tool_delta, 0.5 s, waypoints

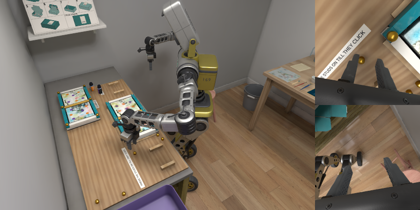R -62 811 1476, 0 100 0, -6 0 100, 66. L -146 880 730, 0 100 -1, 52 1 85, 35. Base. Camera 944, -1 63 77, 100 1 0

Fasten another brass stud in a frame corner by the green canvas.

R500499500500500500500 L477489500500500487500 B500500500
